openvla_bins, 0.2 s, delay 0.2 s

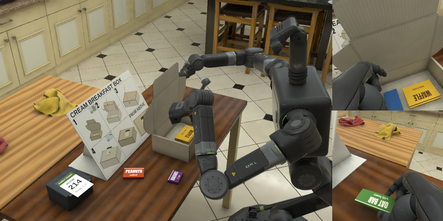R 17 -67 1826, -16 99 3, -95 -16 28, 19, tips 15 22 124, 15 68 125, 7 44 67, -10 40 59, -21 39 53. L 67 38 1475, 16 59 79, 91 23 -35, 61, tips 15 5 125, 15 -99 126, 6 -44 74, -10 -41 66, -21 -39 59. Base. Camera 969, -1 -85 -53

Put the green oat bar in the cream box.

157 120 112 129 136 117 11 128 131 127 129 124 127 128 129 127 128 128 128 128 128 128 121 157 109 127 124 126 163 128 128 128 128 128 128 128 128 128 128 128 128 128 128 128 128 128 128
